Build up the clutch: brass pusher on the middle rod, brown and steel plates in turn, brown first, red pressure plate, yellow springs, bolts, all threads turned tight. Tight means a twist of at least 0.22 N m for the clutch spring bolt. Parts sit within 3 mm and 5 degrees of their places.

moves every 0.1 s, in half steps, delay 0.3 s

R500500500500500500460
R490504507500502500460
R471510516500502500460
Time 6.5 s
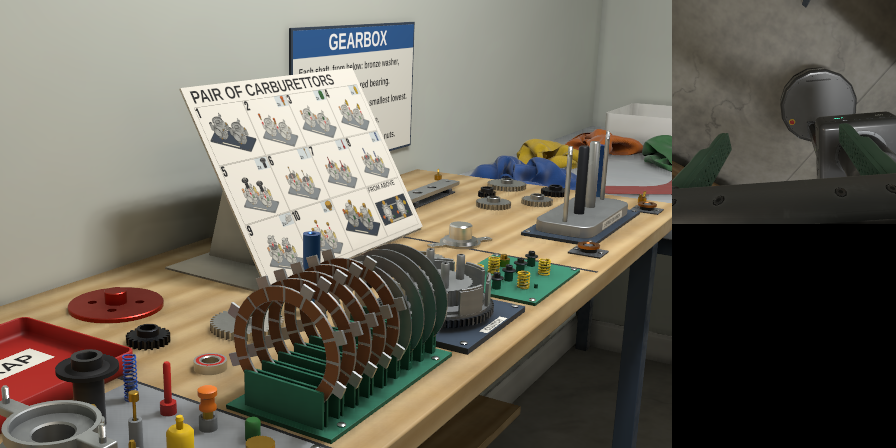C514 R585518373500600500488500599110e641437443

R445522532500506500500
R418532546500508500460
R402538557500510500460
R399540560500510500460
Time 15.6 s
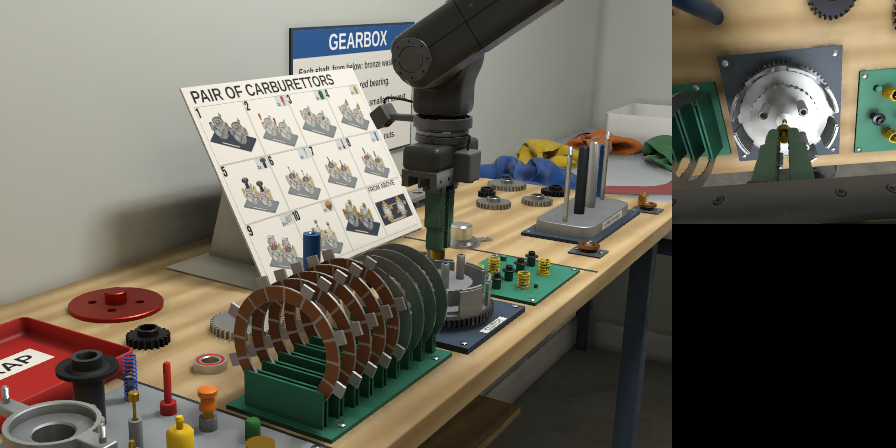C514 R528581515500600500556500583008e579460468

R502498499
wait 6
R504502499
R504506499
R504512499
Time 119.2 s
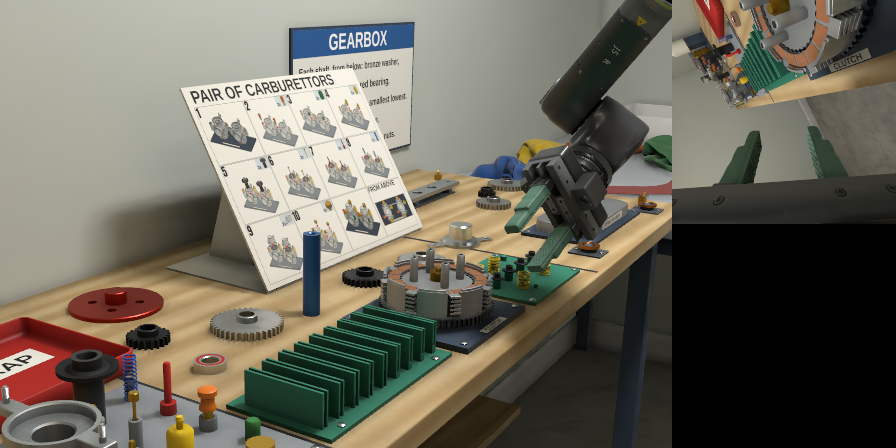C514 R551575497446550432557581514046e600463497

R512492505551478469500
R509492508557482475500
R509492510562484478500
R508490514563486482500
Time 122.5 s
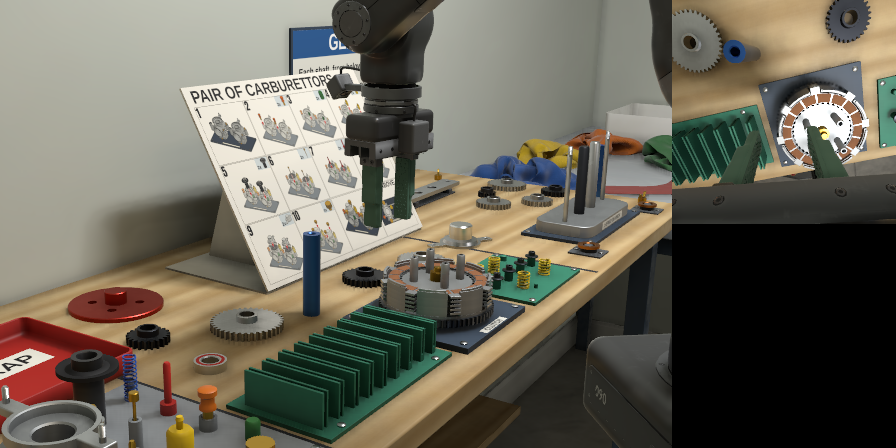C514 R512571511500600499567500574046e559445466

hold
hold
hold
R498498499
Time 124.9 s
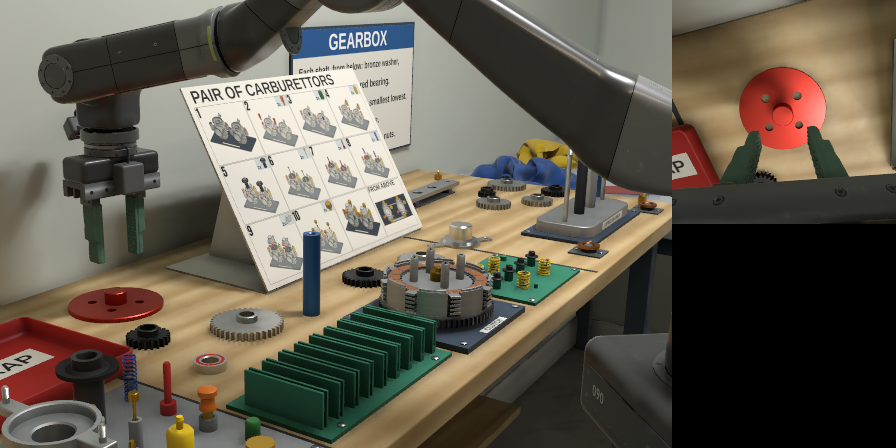C514 R427587522500600499566500575046e503497478

hold
hold
hold
hold
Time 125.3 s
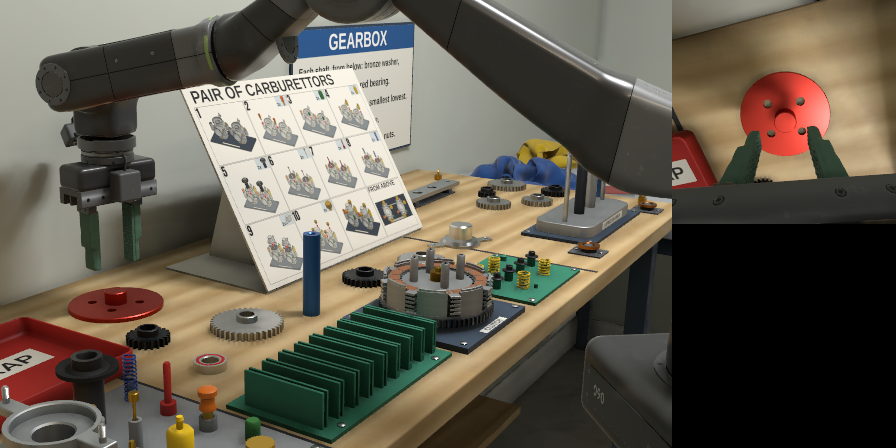C514 R427588522500600500566500575046e502498478

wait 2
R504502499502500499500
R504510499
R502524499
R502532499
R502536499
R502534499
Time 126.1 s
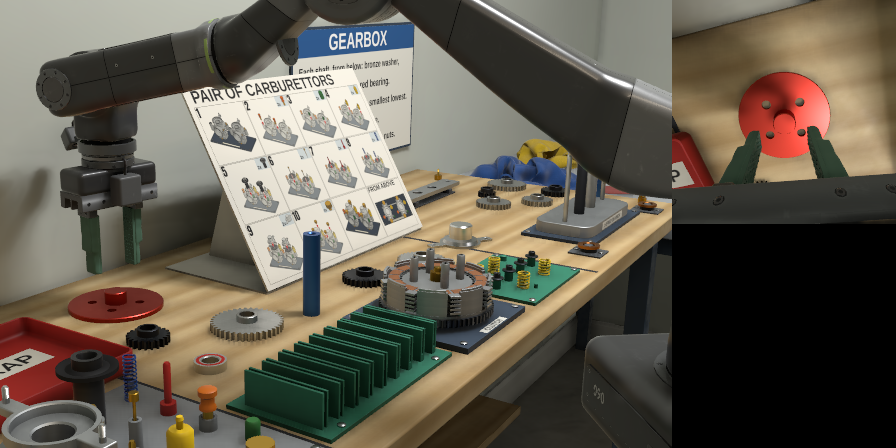C514 R427590522500600500566500575046e502499478

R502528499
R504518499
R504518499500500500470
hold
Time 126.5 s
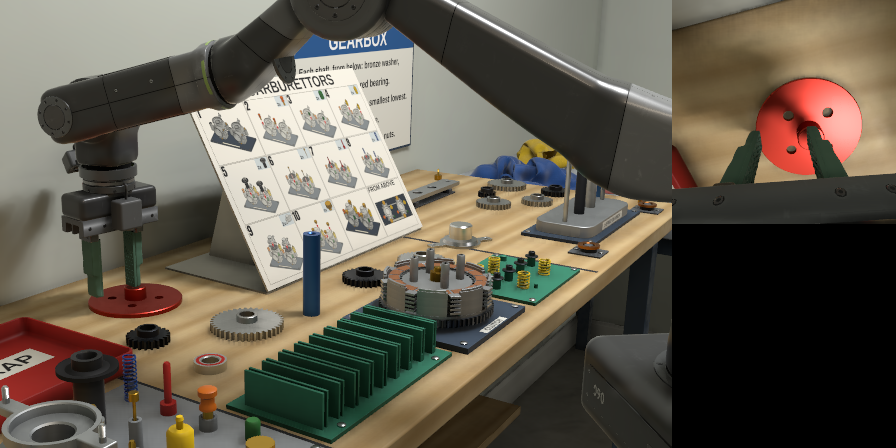C514 R427597522500600501566500575046e501502478

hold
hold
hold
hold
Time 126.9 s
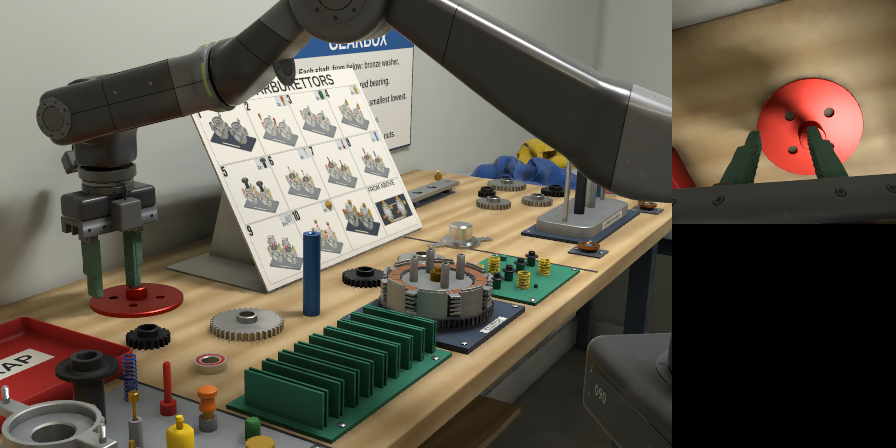C514 R427597522501600501566499575046e500503478

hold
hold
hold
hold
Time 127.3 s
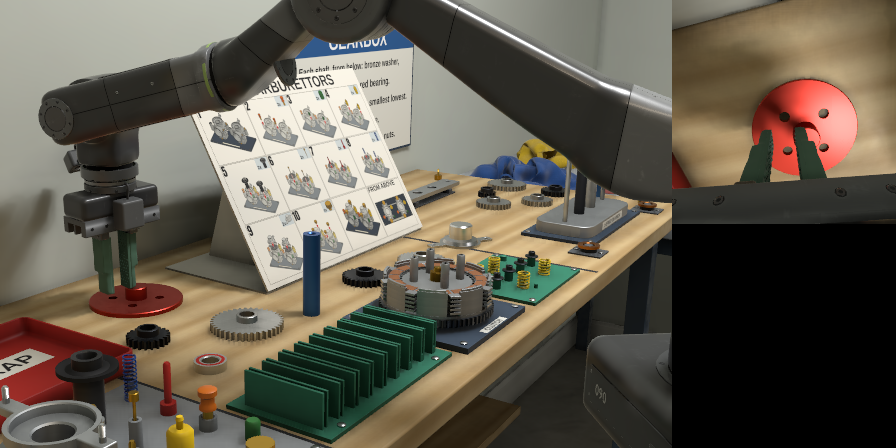C514 R427597524501600502566498575017e500503479

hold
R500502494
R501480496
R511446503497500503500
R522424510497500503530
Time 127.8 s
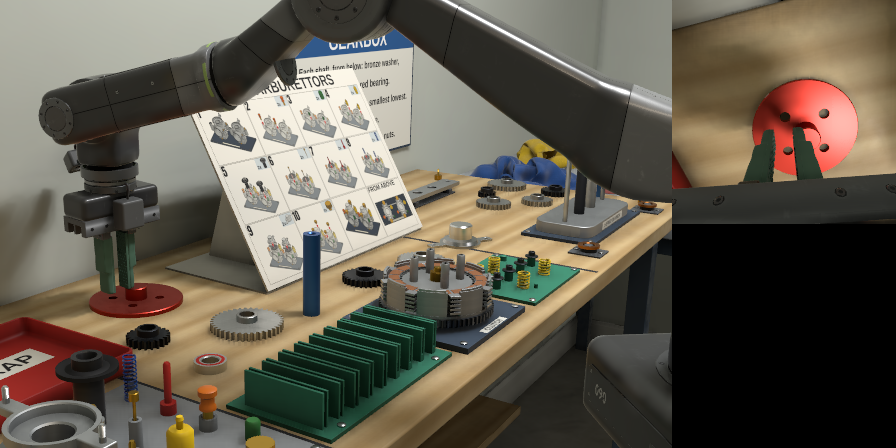C514 R427597523501600502566498575017e500503479

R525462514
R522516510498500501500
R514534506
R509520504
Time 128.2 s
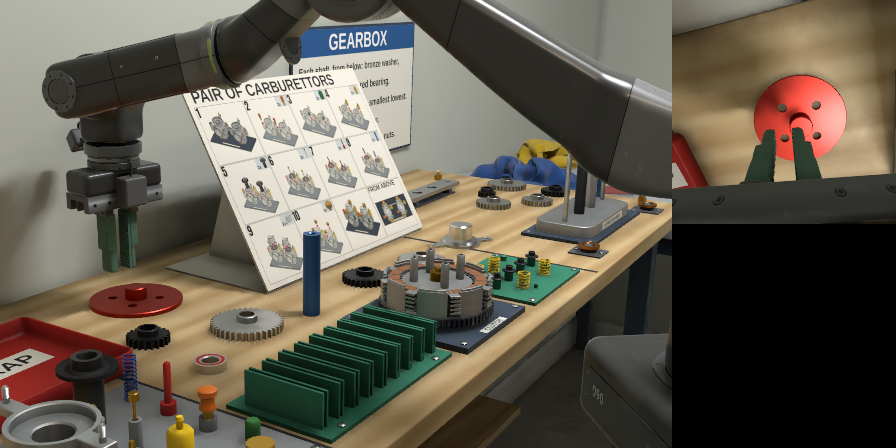C514 R429588524500600500566500575016e504497479

R504506501
hold
hold
hold
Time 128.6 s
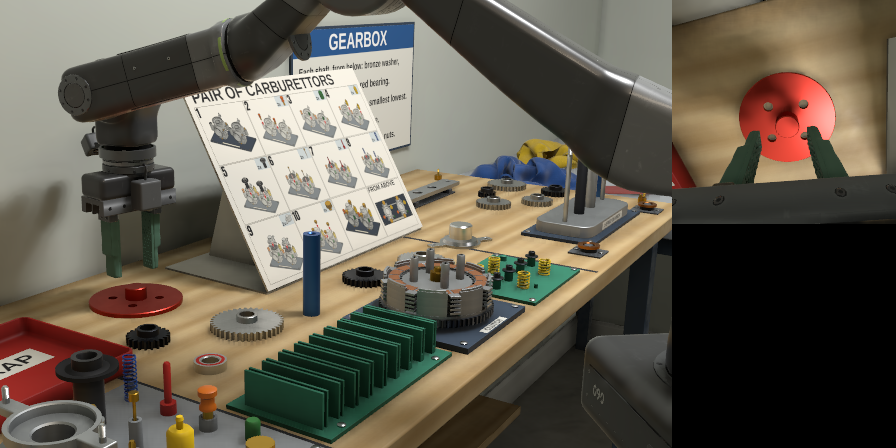C514 R432592526500600499566501575046e504497481

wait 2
R504500499
R504502499
R502508501
R502514501502502499500
R502522501
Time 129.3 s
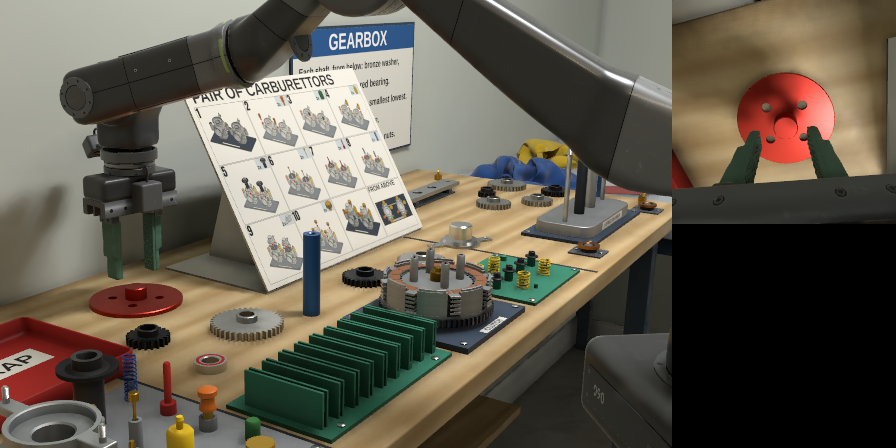C514 R432593526500600499566501575046e504497481

R503528497
R503524497
R501514498
R502504499
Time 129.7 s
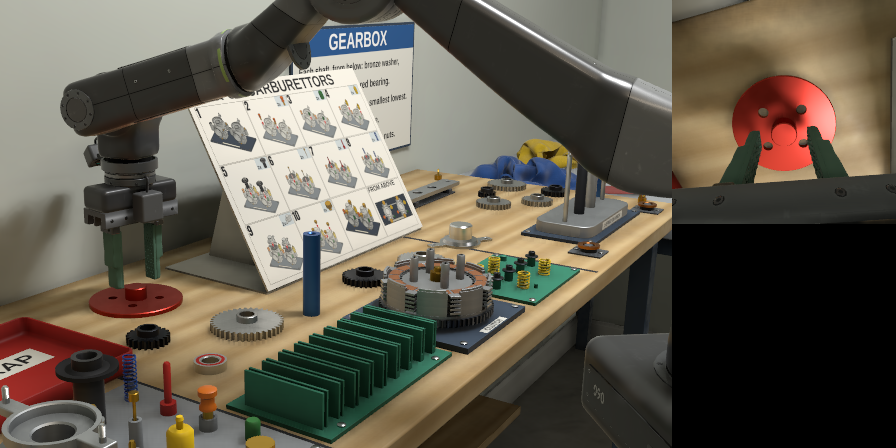C514 R432597527500600500567500574046e503498481

R502500499
R502498499501500502470
hold
hold
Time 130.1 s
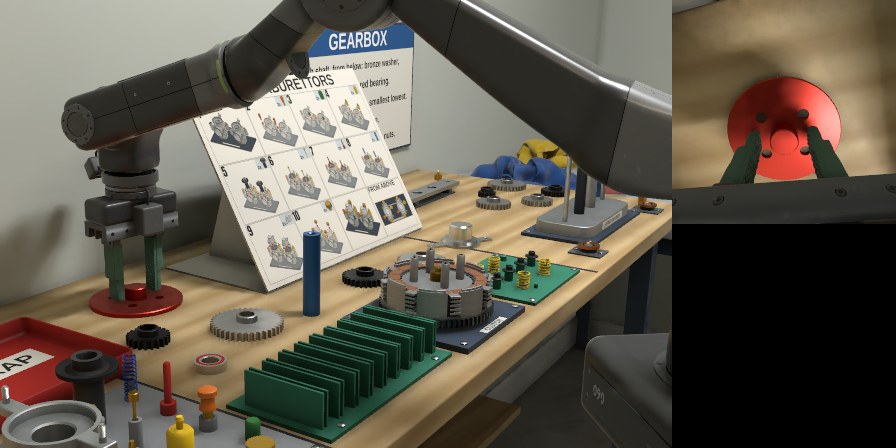C514 R432600527500600500567500574046e503500481

hold
hold
hold
hold
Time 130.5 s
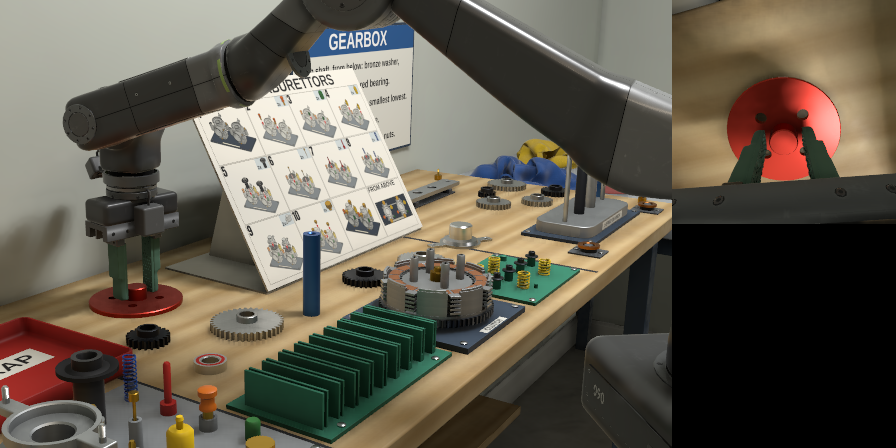C514 R432600527499600500567501574027e503500481

hold
R501480498
R501460498
R503426497500498500500
R504400499
R506382498500498500500
R512384497500496500500
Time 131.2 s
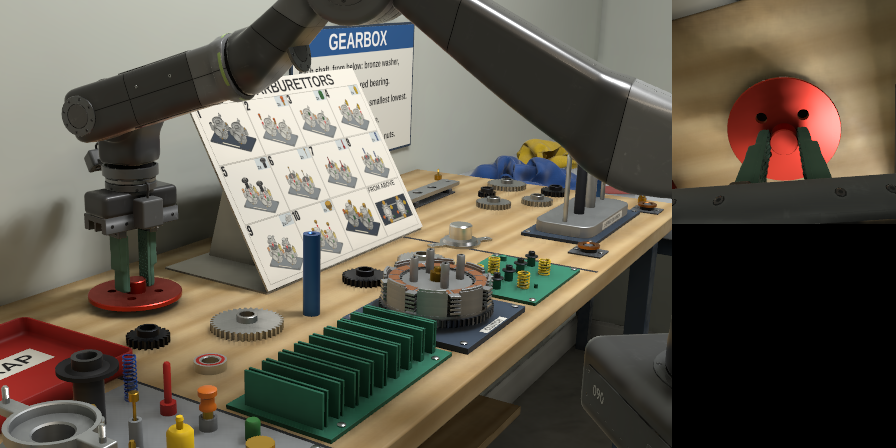C514 R432596527499600500567501574027e504498481

R526400495500496500500
R548422493500496500500
R574448491500496500500
R596468487500496500500
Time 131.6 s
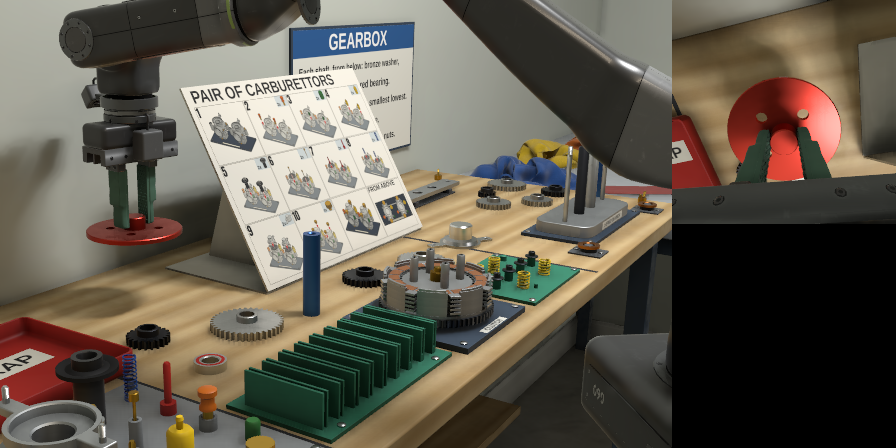C514 R433574527499600500565501576027e509488479

R612484485
R620494484499496498500
R624498483499496498500
R624498483500496500500
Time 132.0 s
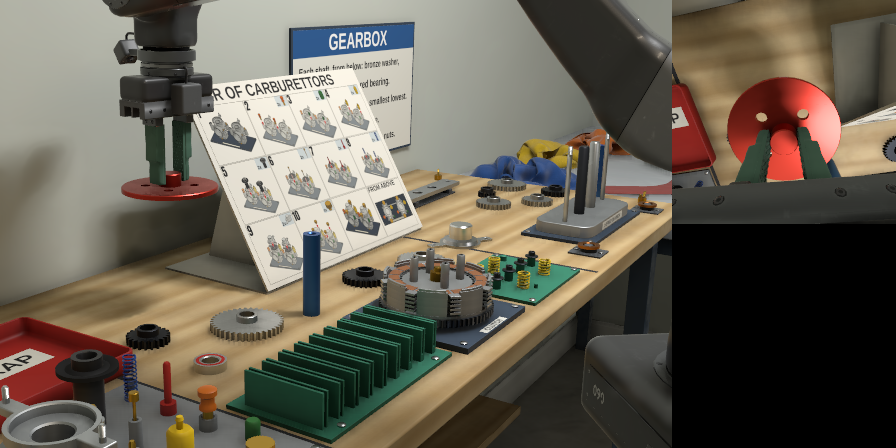C514 R448562525499600500563501578027e521472476

R624496483
R624498483499496498500
R622506484
R618514485502496499500
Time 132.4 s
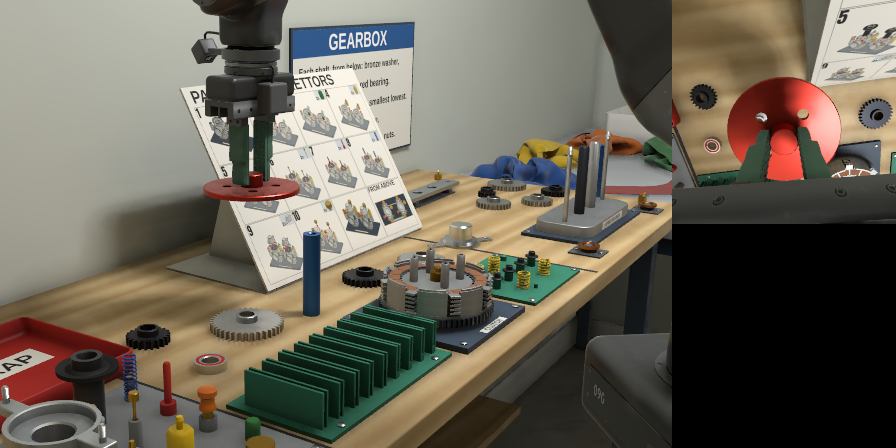C514 R474561522499600500561501579027e539457472

R618522485502496499500
R616528485500496500500
R608536486
R596540487499498498500
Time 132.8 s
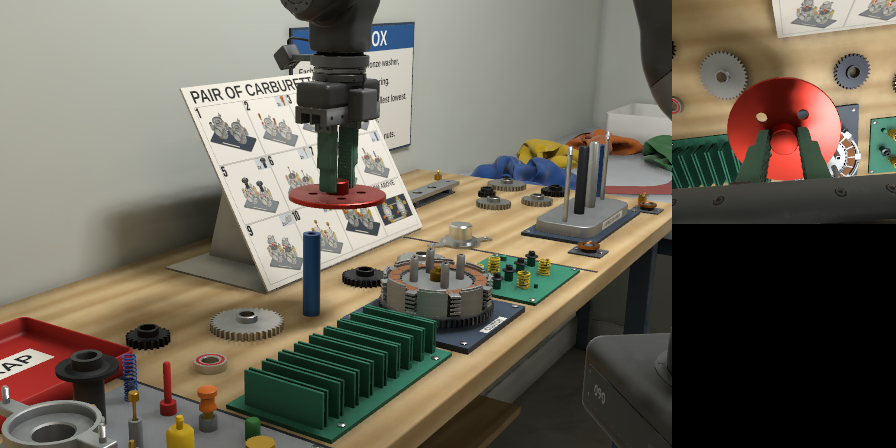C514 R500563519499600500558501581027e554448469

R568538489
R536532494
R513520496500498500500
R504510499
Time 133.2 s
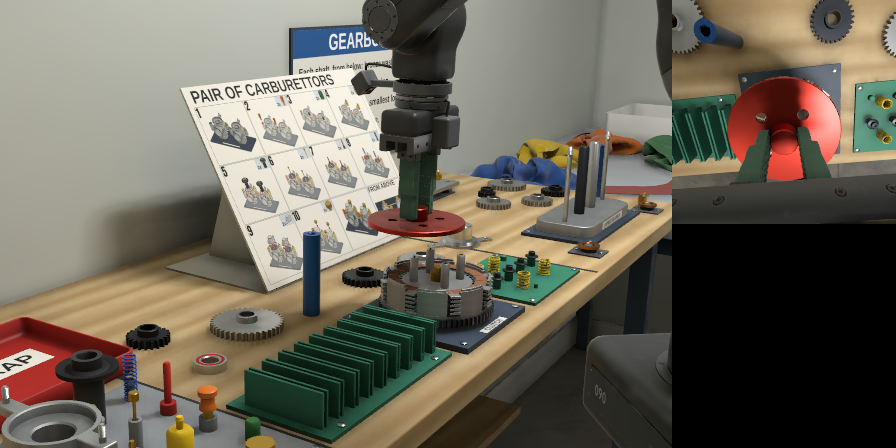C514 R524571516499600499557501582027e563444468

hold
R501500498
hold
hold
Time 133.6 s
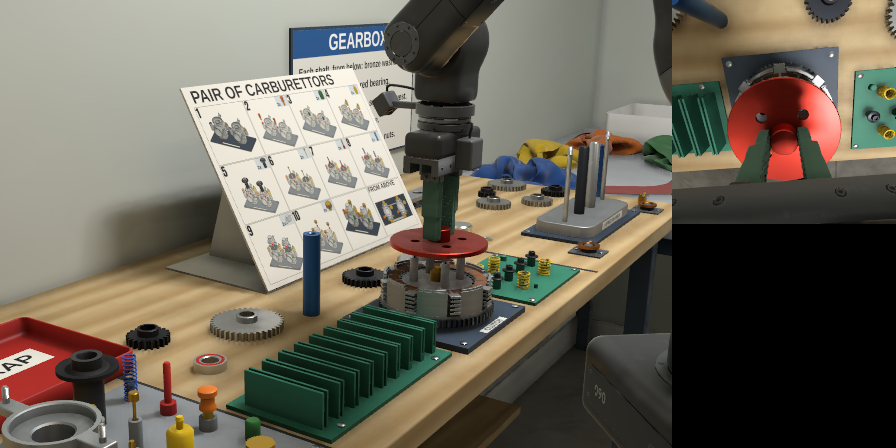C514 R529576515499600499556501583027e562445469

hold
hold
hold
R499498498
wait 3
R501502498
R501508498
R499516498
